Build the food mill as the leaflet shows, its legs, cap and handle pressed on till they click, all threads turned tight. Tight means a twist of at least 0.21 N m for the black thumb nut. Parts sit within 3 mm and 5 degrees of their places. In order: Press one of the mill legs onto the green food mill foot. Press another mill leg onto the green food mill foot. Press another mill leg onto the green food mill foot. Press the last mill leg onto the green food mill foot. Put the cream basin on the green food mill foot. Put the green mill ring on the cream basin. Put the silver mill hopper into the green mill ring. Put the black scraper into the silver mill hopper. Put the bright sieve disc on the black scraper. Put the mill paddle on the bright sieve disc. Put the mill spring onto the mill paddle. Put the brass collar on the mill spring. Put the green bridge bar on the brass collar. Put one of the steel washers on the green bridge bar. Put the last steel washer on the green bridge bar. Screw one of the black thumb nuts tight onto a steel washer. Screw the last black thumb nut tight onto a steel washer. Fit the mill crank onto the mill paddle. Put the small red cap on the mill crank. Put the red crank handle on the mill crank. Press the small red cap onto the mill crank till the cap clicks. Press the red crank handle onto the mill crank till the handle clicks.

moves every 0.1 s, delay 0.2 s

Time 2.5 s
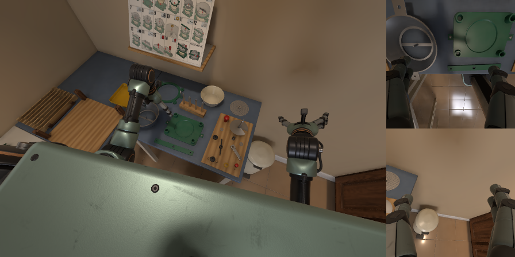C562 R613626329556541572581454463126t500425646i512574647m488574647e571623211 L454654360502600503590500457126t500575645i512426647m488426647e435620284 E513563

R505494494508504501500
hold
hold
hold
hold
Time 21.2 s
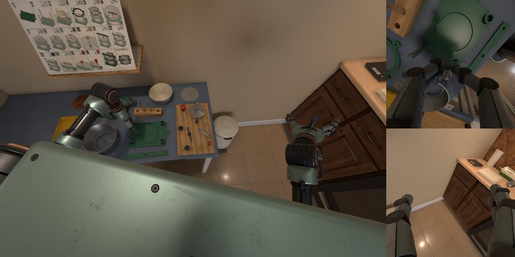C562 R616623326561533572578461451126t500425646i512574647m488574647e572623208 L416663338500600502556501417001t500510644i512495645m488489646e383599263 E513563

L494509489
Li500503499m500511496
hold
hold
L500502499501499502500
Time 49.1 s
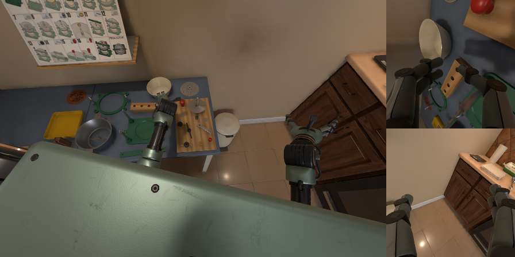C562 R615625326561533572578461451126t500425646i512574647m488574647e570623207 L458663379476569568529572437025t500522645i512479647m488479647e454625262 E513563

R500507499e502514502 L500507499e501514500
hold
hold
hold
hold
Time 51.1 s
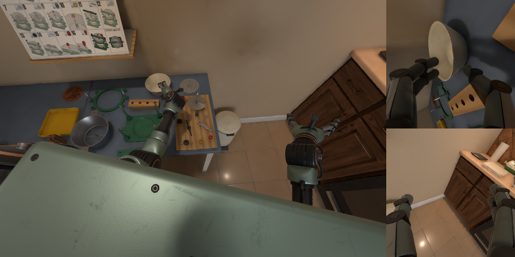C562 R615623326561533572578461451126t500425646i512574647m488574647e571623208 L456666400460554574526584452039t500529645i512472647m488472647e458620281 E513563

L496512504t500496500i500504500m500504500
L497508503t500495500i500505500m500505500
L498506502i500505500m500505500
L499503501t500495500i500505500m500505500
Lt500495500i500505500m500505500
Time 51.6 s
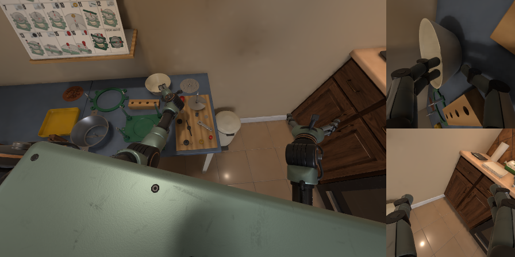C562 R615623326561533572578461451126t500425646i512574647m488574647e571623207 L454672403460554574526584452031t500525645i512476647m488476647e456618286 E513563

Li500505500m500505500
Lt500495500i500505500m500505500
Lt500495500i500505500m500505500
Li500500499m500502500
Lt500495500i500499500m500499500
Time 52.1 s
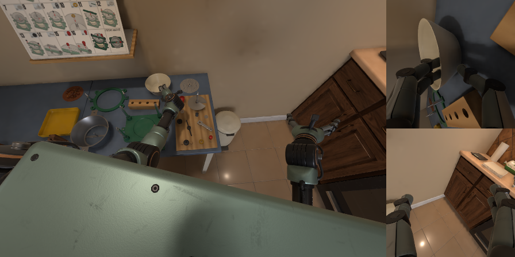C562 R615623326561533572578461451126t500425646i512574647m488574647e571623207 L454673403460554574526584452019t500518645i512482647m488482647e456618286 E513563

Lt500495500
Li500499500m500499500
Lt500495500
Lt500495500
hold
Lt500495500
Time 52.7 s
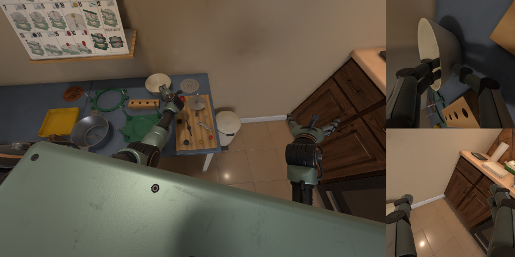C562 R615623326561533572578461451126t500425646i512574647m488574647e571623207 L454673403460554574526584452012t500511645i512481647m488482647e456618286 E513563

Lt500497499i500504499m500504499
Lt500488494i500512497m500513496
L500498500t500486492i500514496m500514495
Lt500486492m500514495
Li500512495
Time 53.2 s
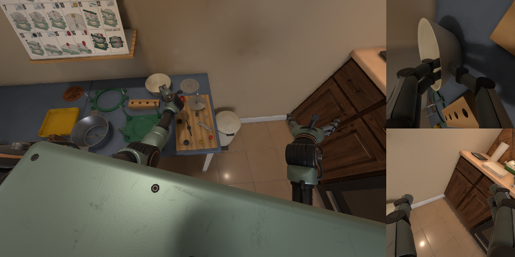C562 R615623326561533572578461451126t500425646i512574647m488574647e571623207 L454673403460554574526584452003t500504644i512484646m488485646e457618286 E513563

Lt500486493i500513495m500513495
Li500514495m500514495
L499494499t500485492i500514494m500515494
L498485498
L494475495501501500500t500484491i500515494m500516493
L489467489501503500500
L484464483501504500500t500483490i500516493m500518492
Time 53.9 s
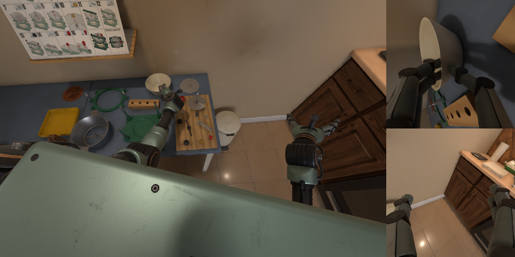C562 R615623326561533572578461451126t500425646i512574647m488574647e571622207 L454669403461555574526584452001t500504643i512485646m488485646e456620283 E513563

L482461479501504500500t500482489i500517493
L483463475501504501500
L484465471502504501500t500481488i500518492m500519491
L486469467502504500500
L487473464501503500500t500480488i500519491m500521490
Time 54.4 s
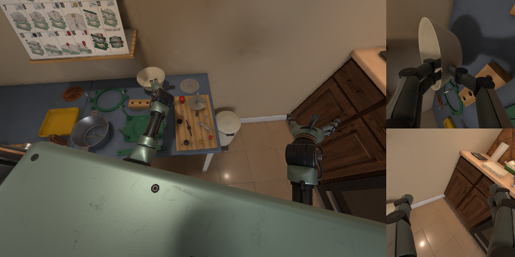C562 R615623326561533572578461451126t500425646i512574647m488574647e571623207 L446650392466554577522584450001t500503643i512485646m488486646e447625268 E513563

L489478461501503501500
L490482458501503501500t500479487i500520490m500522489
L491486455500503501500
L493490453500503500500t500478486i500521490m500523489
L494496453501503500500
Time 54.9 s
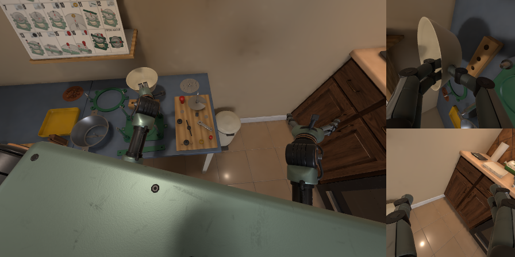C562 R615623326561533572578461451126t500425646i512574647m488574647e571623208 L440638371472554579518584449000t500503643i512486646m488486646e437626248 E513563

L495502454501502500500t500477485i500522489m500524488
L496507455501502501500
L497513455
L497520459500501500500
L498527465
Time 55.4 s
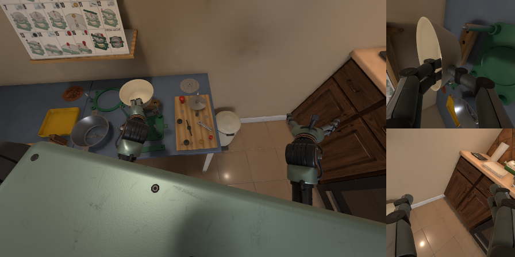C562 R616623327561533572578461451126t500425646i512574647m488574647e571623208 L438639346476554581515584449000t500503643i512486646m488486646e433618220 E513563

L498535472
L498540481
L498539489500500500500
L499532493
L499518497
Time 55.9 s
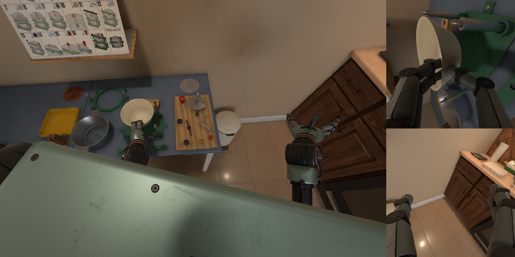C562 R616623327561533572578461451126t500425646i512574647m488574647e571623208 L437657332476554581515584448000t500503643i512486646m488486646e434611208 E513563

L500507498
L500501499i500523488m500525487
hold
hold
L499505500499500499500
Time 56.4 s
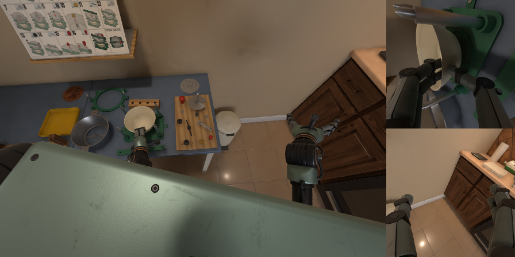C562 R616623327561533572578461451126t500425646i512574647m488574647e571623208 L436664330476555580515584448000t500503643i512486645m488486646e434611208 E513563

L498511500498500498500
L499511499498499498500
L500508499
L500505499
L500504499
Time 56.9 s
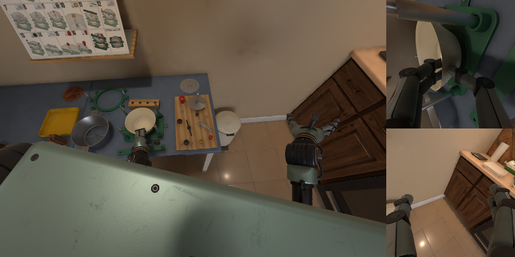C562 R616623327561533572578461451126t500425646i512574647m488574647e571623208 L436668330477557579518582445000t500503643i512486645m488486646e433612210 E513563

hold
hold
L500499500
hold
Lt500478486
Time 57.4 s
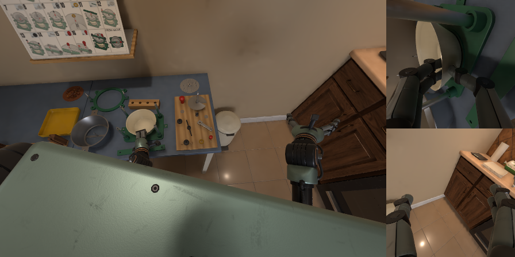C562 R616623327561533572578461451126t500425646i512574647m488574647e571623208 L436670330477557579518582445000t500503643i512486645m488486646e433612211 E513563

hold
Lt500488494i500512495m500513494
Lt500499500i500501500m500501500
Lt500501500i500499500m500499500
Lt500503500i500498500m500498500
Li500498499m500498499
hold
L499499499
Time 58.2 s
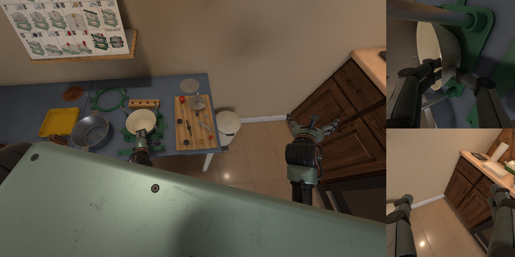C562 R616623327561533572578461451126t500425646i512574647m488574647e571623208 L436670330477557579518582446006t500506643i512483646m488483646e433612211 E513563

Lt500501500
hold
L501493498
L502483493
L503474490i500501500m500501500
L503470490499500499500t500505500i500503500m500503500
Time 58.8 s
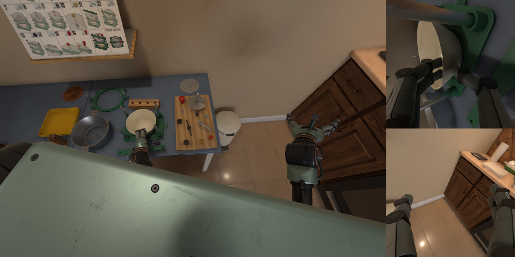C562 R616623327561533572578461451126t500425646i512574647m488574647e571623208 L436668330477557579518582446008t500507643i512482645m488482646e434611208 E513563

L504466499497499495500t500507502i500503501
L506462513494498490500t500508502
L512463526490498485500i500501501m500500501
L519469535488498482500t500503501
L525477540488498481500
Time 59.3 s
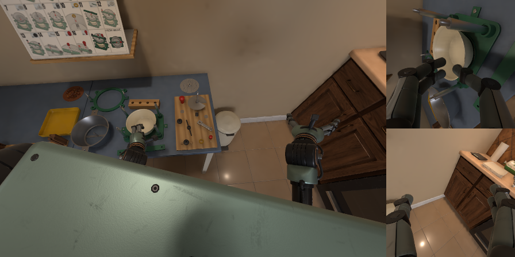C562 R615623327561533572578461451126t500425646i512574647m488574647e571623209 L439650331482565574528576441012t500514645i512485646m488485646e430613214 E513563

L530488541489498483500t500501500
L533497540489498485500
L535504538490497486500
L536509539491496487500
L536514537491496488500
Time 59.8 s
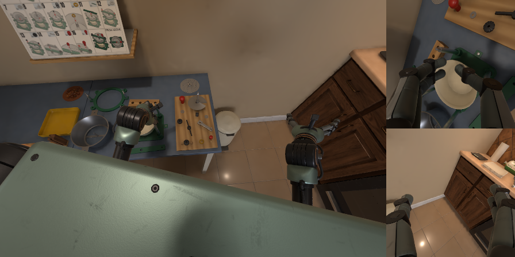C562 R616623327561533572578461451126t500425646i512574647m488574647e571623208 L455643352503581558551549429014t500516645i512485647m488484647e435626250 E513563

L535517535491496488500
L535520534491495488500
L533521533490493489500
L533523532490492489500
L528520526491492489500
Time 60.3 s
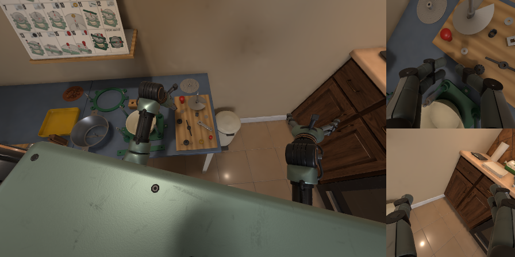C562 R615623326561533572578461451126t500425646i512574647m488574647e571623208 L475653372517588544565523428015t500516645i512485647m488484647e449624274 E513563

L520515518493493491500
L510509510496495495500
L503503503498498498500
hold
hold
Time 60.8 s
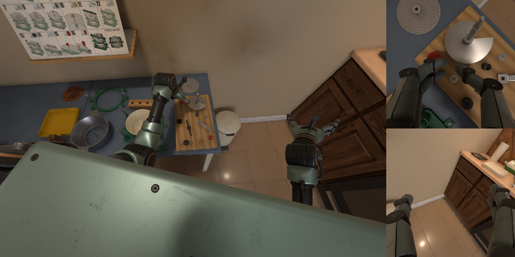C562 R615623326561533572578461451126t500425646i512574647m488574647e571622207 L487661382526590534576503435015t500516645i512485647m488484647e453619285 E513563

hold
B500502502
B501510508
B503521516
B504532524
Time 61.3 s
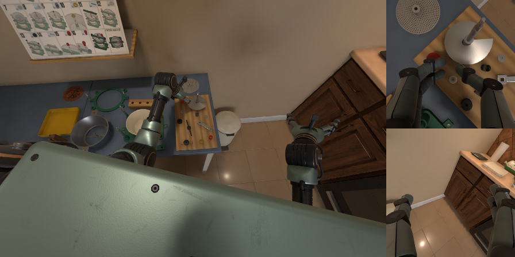C562 R615623326561533572578461451126t500425646i512574647m488574647e570623208 L486661382526591534575503434015t500516645i512485647m488484647e451619286 E513563

B505541532
B505549539
B506556544
B506561548
B506565552
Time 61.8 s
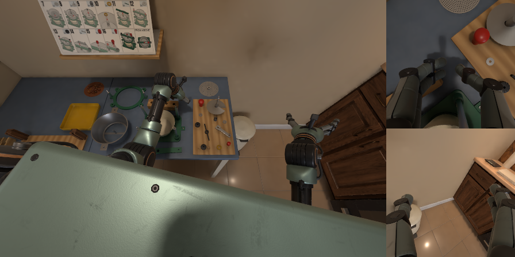C562 R615623326561533572578461451126t500425646i512574647m488574647e568623210 L486661382526591534576503435015t500516645i512485647m488484647e449619286 E513563

B506566552
B506567553
B505563550
B505560548
B505553542
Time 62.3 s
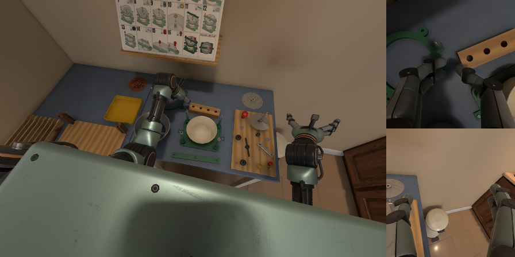C562 R615623326561533572578461451126t500425646i512574647m488574647e568622209 L487661382526591534575503434015t500516645i512485647m488484647e449619285 E513563

B505547537
B504536529
B503527522
B502516514
hold
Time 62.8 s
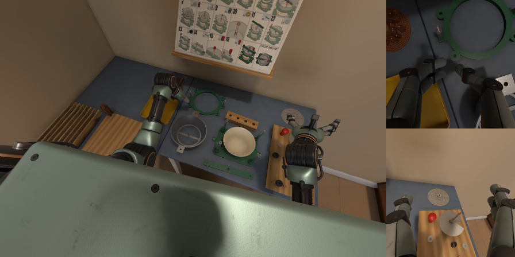C562 R616623326562533571578461451126t500425646i512574647m488574647e572622208 L487661382526590534575502434015t500516645i512485647m488484647e453619285 E513563

hold
hold
hold
hold
R496499501t500501500i500499500m500499500 L499500501501500499500t500501500i500499500
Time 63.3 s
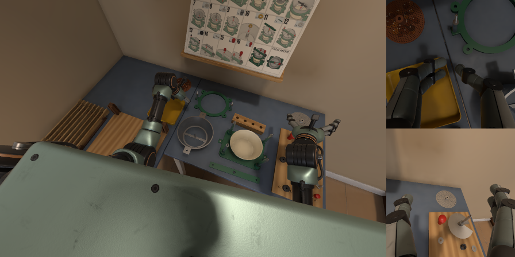C562 R615623326561533572578461451126t500425646i512574647m488574647e570623208 L486661382526590534575503434015t500516645i512485647m488484647e452619286 E513563

R491505506498497502500t500509500i500491500m500491500 L507501507504500497500t500510500i500490500m500491500
R485512512496493505500t500512500i500488500m500488500 L516503514507500494500
R477518519494489507500t500511500i500489500m500489500 L524504523510499490500
R471521524493487508500t500508499i500490499m500490499 L529505529512497488500
R466520526492486509500t500507500i500489500m500489500 L524508526510496489500
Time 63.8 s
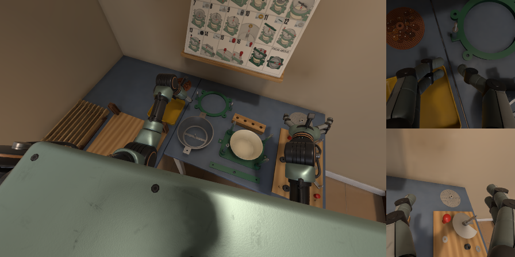C562 R611627331554539574583463459113t500435646i512564647m488564647e567624212 L492662387532586540576503435030t500524645i512477647m488477647e455618287 E513563

R464519525491484509500t500506500i500489500m500489500 L516510518506497492500
R463517525490483508500t500506500i500488500m500488500 L507506508503499496500
R464516524490484508500t500507500i500489500m500489500 L502501501
R464516524490484508500t500507500i500489500m500489500
R464516525490483507500t500508500i500488500m500488500
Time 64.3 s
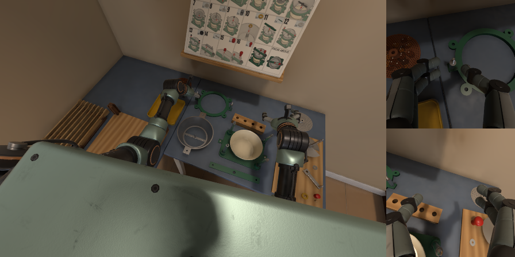C562 R591638345526558577595472489087t500444646i512548647m488548647e559626226 L501666397541575552579500438034t500526645i512475647m488475647e457616290 E513563

R464517525489483506500t500509500i500488500m500488500
R463519526488483506500t500509500i500488500m500488500
R465520525487483506500t500509500i500488500m500488500
R468522525486483505500t500509500i500495500m500495500
R472525525486484504500t500512500i500495500m500495500
